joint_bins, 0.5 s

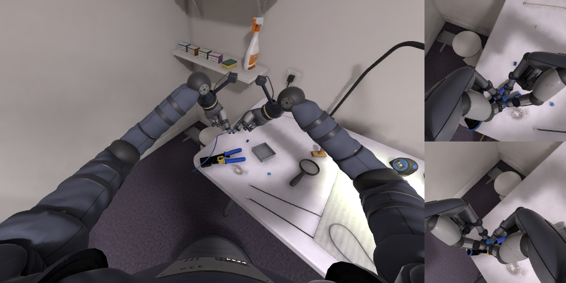R joints 55 38 -48 101 76 -77 76, 539 -72 917, -33 70 -63, 87 -4 -50, 0, tips 15 36 124, 17 54 125, 7 45 63, -10 43 56, -22 42 51. L joints 62 13 -50 88 60 -94 73, 539 -45 914, -44 -47 -77, -87 0 49, 0, tips 17 -37 124, 20 -52 126, 6 -45 63, -10 -43 56, -22 -42 51. Torso joints 615. Base. Head 2 50. Camera 128 3 1323, 65 3 -76, 4 -100 0

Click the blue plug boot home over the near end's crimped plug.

128 129 129 128 129 128 127 0 129 132 126 129 123 125 128 128 128 128 128 128 128 128 128 128 128 128 129 128 128 129 0 128 128 128 128 128 128 128 128 128 128 128 128 128 128 128 128 128 128 128 128 128
